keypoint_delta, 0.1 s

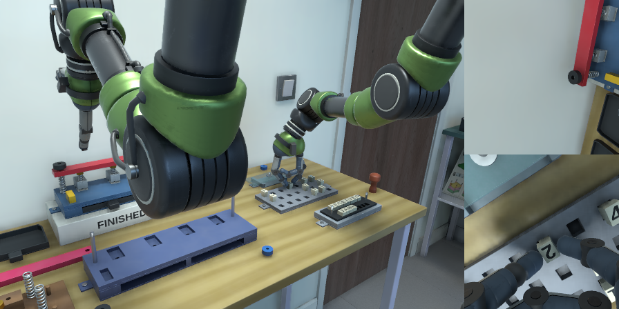R 172 434 986, 5 100 4, 98 -6 16, 0, tips 0 -8 145, 12 21 147, -12 -22 98. L -312 169 724, -48 55 68, 32 83 -45, 126, tips 0 75 145, 12 -74 147, -12 -74 147. Base. Camera 471, 1 34 94, 100 -2 0

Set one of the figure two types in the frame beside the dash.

R500502500t500500500i500500501m500500500 L500500500 B500500500
